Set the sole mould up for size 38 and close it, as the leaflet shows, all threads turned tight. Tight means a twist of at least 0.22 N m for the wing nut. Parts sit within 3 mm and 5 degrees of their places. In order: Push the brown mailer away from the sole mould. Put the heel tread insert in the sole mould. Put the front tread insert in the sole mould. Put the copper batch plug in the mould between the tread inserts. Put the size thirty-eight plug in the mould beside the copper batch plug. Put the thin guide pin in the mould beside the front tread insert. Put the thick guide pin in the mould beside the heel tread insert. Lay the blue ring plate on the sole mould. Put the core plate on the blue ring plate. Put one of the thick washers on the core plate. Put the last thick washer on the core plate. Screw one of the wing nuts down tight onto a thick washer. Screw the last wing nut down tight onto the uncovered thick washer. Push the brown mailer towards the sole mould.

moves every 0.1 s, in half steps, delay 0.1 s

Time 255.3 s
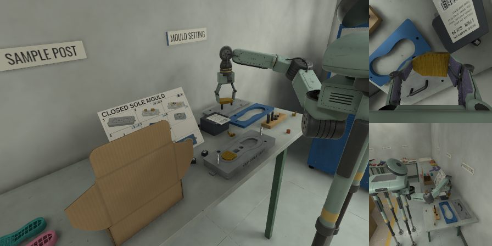C526 R551596513500600500400500492080e635559489

hold
hold
hold
B498503500
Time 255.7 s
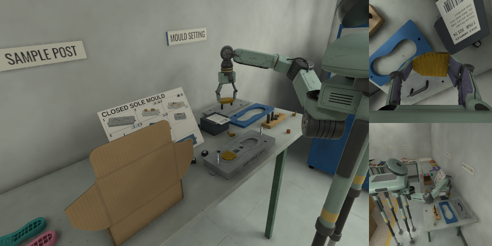C526 R551596513500600500400500492080e635559489

B496509500
B493517500
B490524499
R499496497 B487529499
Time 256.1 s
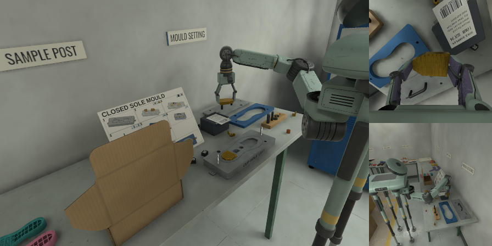C526 R548596508500600500400500492080e633559486

B484534499
B483538500
B482540499
B482541499
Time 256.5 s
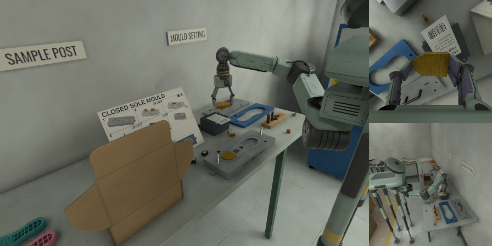C526 R540596492500600500400500492080e624559468

B481542499
B482541499
B483539499
B484536500
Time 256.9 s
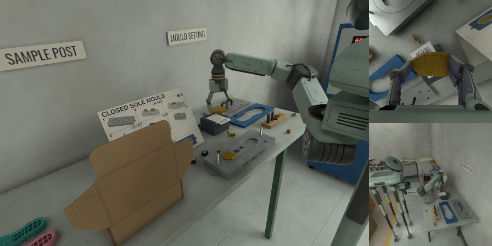C526 R532596476500600500400500493080e616559452

B486532500
B488526500
B491519499
B494513499
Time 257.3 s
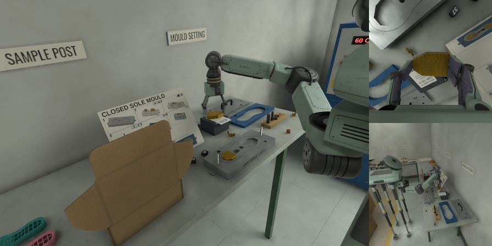C526 R526596465500600500400500493080e610559441

hold
hold
hold
hold
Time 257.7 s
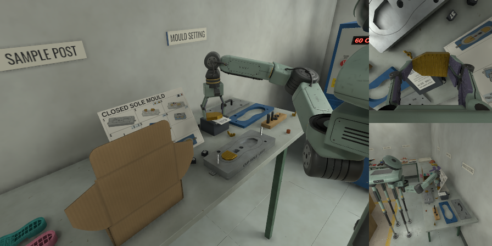C526 R526596464500600500400500493080e609559439

hold
hold
hold
R514500489500494500500
R531508477500486500500
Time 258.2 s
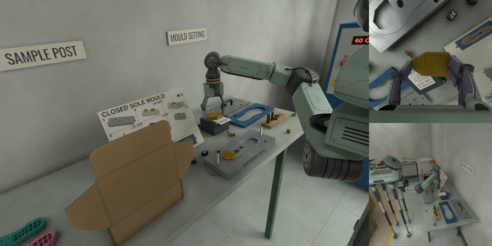C526 R526596464500600500400500492080e610559439

R552516463500478500500
R569522450500470500500e581506473
R583530439500462500500e595500460
R592536434498458499500e600514456
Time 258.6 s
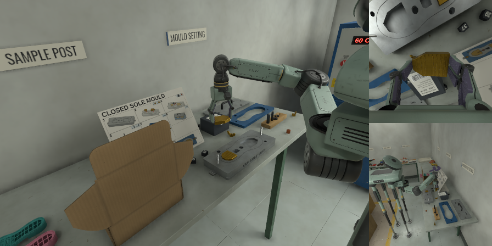C526 R537601455500600501403500475080e626561434

R595540436498456499500e601518448
R590542443498458499500e596514441
R575530453498464499500e577514447
R559520463498472499500
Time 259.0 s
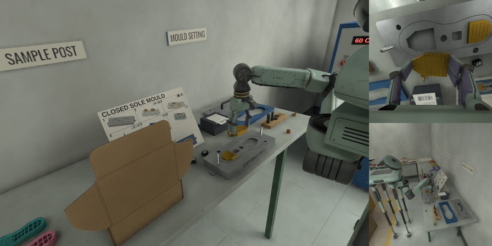C526 R554609444500600501414500450080e642564426

R537520477498484499500
R518526489498492499500
R505518498
hold
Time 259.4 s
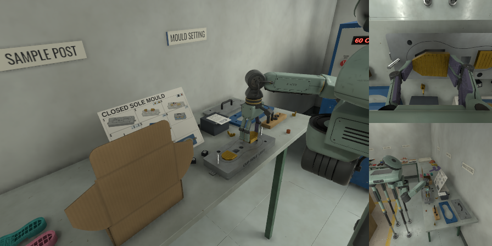C526 R563615438500600500422500438080e650569420

R500496500
hold
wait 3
R500504500
R502512501
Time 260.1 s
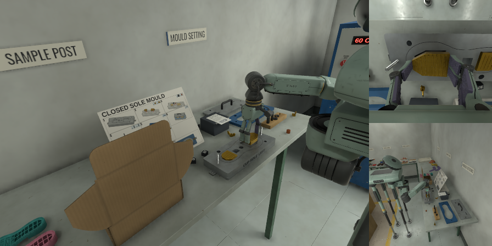C526 R563616438500600500422500438080e650570420

R502516501500498500500
R502516501
R500516500
R500516500
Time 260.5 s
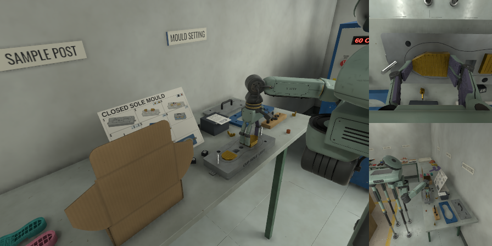C526 R564620439500600500422500437080e651572420

R500520500
R500526500
R500530500
R501534498
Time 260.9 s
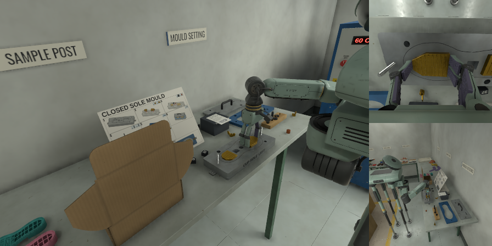C526 R563621439500600500422500437080e651573420

hold
R501530498
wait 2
R501520498
R501512498
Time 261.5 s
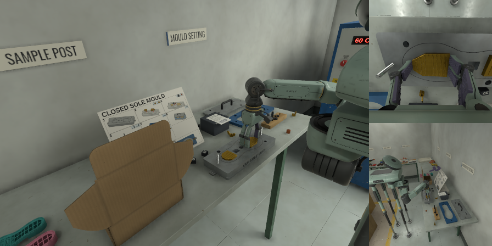C526 R563622439500600500422500437080e651573420

R501502498
R501496498
R501494498
hold
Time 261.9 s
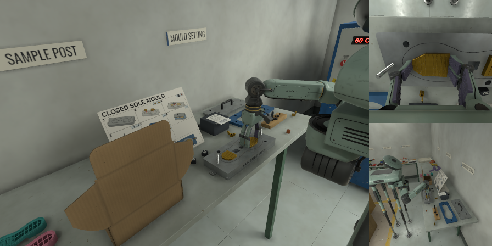C526 R563622439500600500422500437080e651573420

hold
R501496498500500500510
R501496498500500500509
R500498500
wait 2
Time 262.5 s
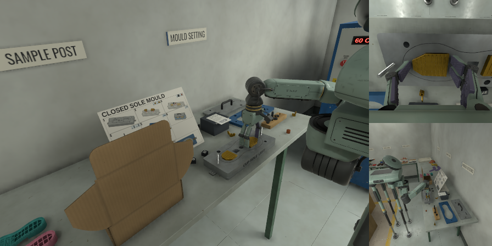C526 R564621438500600500422500437089e651573420

hold
R500492500
R500476500
R508454502500504500500
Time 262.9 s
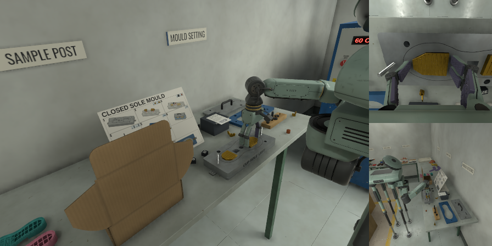C526 R563619439500600500422500437089e651572420

R521432507500512500500
R543422516500524500460e522456462
R572426526500540500460e536434431
R595444537498552499460e546440413
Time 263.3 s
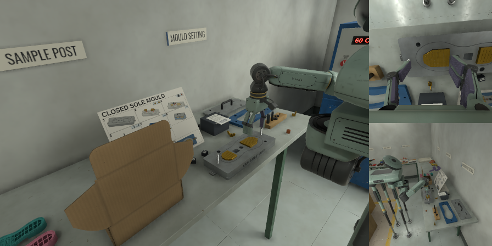C526 R572604442500600500413500451082e656563412

R606466542500556500460e543468421
R610488548500554500460e539494434
R614504553501556498466
R612520554501554498500
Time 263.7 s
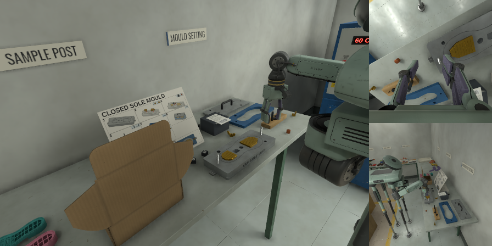C526 R595600452499600500401499489047e664559397

R605534555501554498500
R597546553501552498500
R585556550501548498500
R560556537501536498500
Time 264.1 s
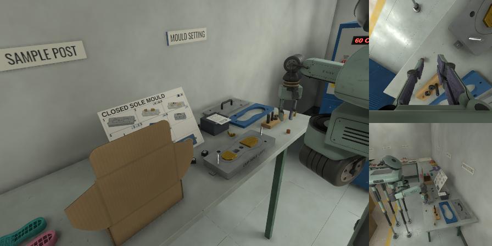C526 R615609463500600500404500526031e669564391

R536548523501522498500
R516532512501510498500
hold
hold
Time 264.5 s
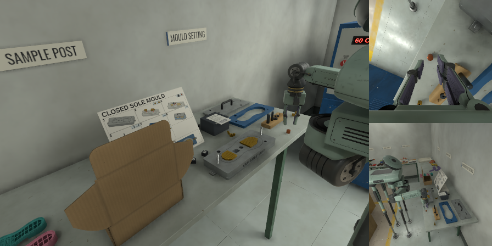C526 R621616466500600500407500536031e670567391

R498500499500500500500
hold
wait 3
R500516500e502500496
R502532501
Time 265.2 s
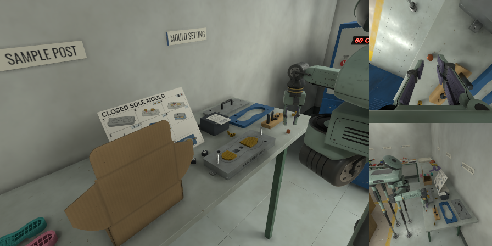C526 R620616466500600500407500537031e670567391

R504538502
R502538501
R500534500
R500528500
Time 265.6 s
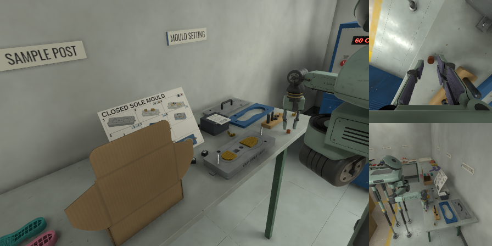C526 R621624466500600499407500536031e670570391

R500516500
hold
hold
R500500500500500500476
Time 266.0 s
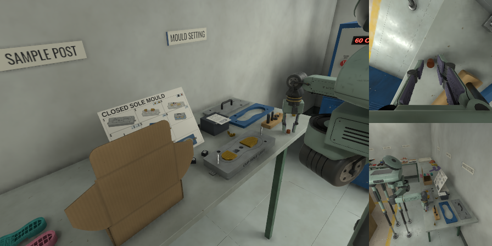C526 R621627466500600500407500536031e671571391

hold
hold
hold
hold
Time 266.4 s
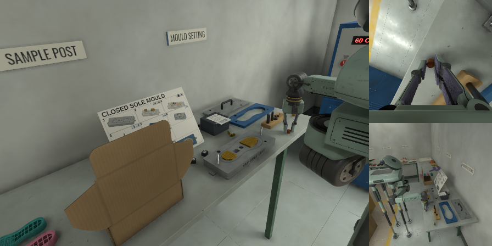C526 R621627466500600500407501536016e671571391

hold
hold
hold
hold
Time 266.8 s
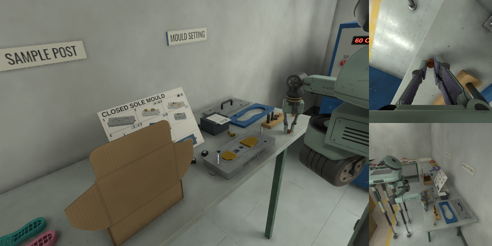C526 R621627466500600500407500536016e671571391

hold
R500486500
R498470499
R487448490500502500500
R471432478500504500500
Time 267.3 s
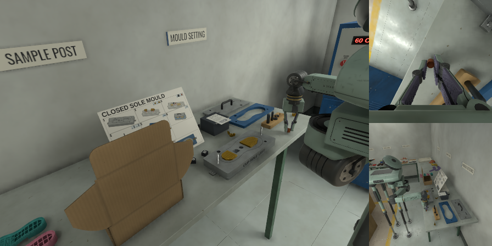C526 R620623466500600500407500537016e670569391

R445434457500506500500
R425446439500508500500
R410458428500510500500
R403464424499510502500e480456504
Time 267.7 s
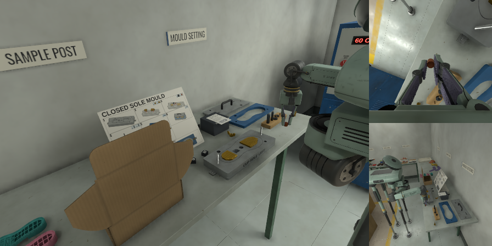C526 R610611458501600500409500540016e669562390

R397470422499510502500e477456511
R394476425497510501500e479484536
R389488431497510501500e468490556
R383500444497508501500e453494578
